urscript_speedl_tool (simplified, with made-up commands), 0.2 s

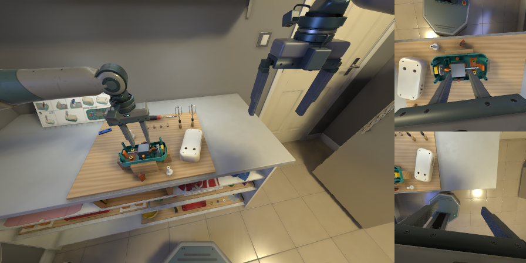R 225 213 313, 0 100 0, 100 0 0, 128. L -235 405 366, 0 100 0, -96 0 -28, 50. Base. Camera 1407, 0 69 73, 100 0 0

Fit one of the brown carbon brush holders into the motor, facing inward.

right: speedl(in_tool([0.000, 0.000, 0.000, 0.00, 0.00, 0.00]), a=5)
right: rq_move(0)
left: speedl(in_tool([-0.206, 0.071, 0.001, 0.00, 0.00, -1.22]), a=5)
left: rq_move(186)
set_base([0.000, 0.000, 0.00])
